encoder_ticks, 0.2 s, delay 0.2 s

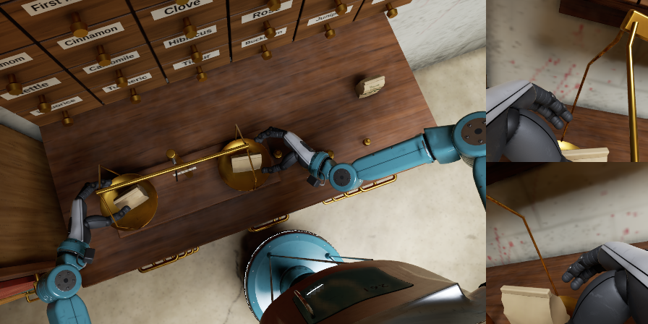R joints 76 24 -123 99 154 44 5, 468 36 119, 14 84 -52, 99 -16 1, 66, tips 15 6 124, 21 87 126, 4 87 125. L joints -3 58 5 91 100 -41 17, 476 409 190, 25 -76 -60, -95 -32 3, 61, tips 16 -9 124, 21 -85 126, 4 -85 125. Torso joints 452. Camera 299 154 1081, 17 -6 -98, -34 -94 0
2908,2319,649,3178,3804,2544,2099,66,15,6,124,21,87,126,4,87,125,2017,2709,2107,3080,3191,1579,2238,61,16,-9,124,21,-85,126,4,-85,125,452

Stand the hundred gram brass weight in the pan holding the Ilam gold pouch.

3009,2395,574,3225,3844,2444,2033,67,15,5,125,21,87,126,4,87,125,1830,2840,2200,3221,2949,1715,2663,62,16,-9,124,21,-85,126,4,-85,125,451
